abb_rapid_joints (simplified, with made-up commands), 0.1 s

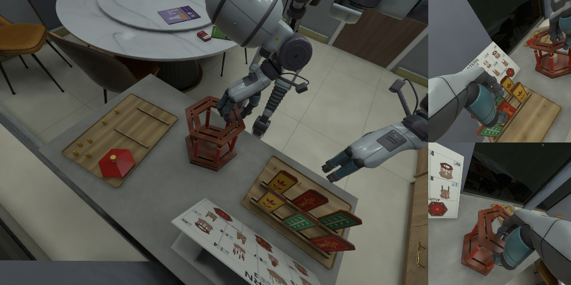R joints 123 10 -113 119 71 -101 150, 550 67 202, 2 -4 -100, 75 -66 4, 36, tips 22 30 153, 34 86 155, 9 86 155. L joints 112 90 -96 124 80 -50 13, 567 404 254, 0 -1 -100, -91 41 0, 40, tips 22 -28 153, 34 -88 155, 9 -88 154. Torso joints 498. Base. Camera 970 216 704, -48 -24 -85, -57 81 9
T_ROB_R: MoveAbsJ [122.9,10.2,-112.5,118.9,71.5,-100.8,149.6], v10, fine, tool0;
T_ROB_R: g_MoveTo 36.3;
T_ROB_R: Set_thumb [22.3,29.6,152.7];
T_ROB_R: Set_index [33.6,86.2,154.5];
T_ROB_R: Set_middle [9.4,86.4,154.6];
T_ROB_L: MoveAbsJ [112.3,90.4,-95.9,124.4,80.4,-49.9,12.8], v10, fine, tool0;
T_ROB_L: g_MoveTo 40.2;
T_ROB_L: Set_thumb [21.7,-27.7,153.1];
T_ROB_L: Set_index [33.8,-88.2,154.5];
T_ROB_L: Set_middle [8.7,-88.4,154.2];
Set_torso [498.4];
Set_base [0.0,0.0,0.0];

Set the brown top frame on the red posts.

T_ROB_R: MoveAbsJ [122.6,10.1,-112.9,118.8,71.1,-100.7,149.2], v20, fine, tool0;
T_ROB_R: g_MoveTo 21.5;
T_ROB_R: Set_thumb [24.2,45.4,149.0];
T_ROB_R: Set_index [32.6,77.4,152.5];
T_ROB_R: Set_middle [9.0,78.5,152.1];
T_ROB_L: g_MoveTo 40.3;
T_ROB_L: Set_thumb [21.5,-27.0,153.0];
T_ROB_L: Set_index [33.8,-87.8,154.5];
T_ROB_L: Set_middle [8.7,-88.1,154.9];
Set_base [0.1,0.0,0.0];
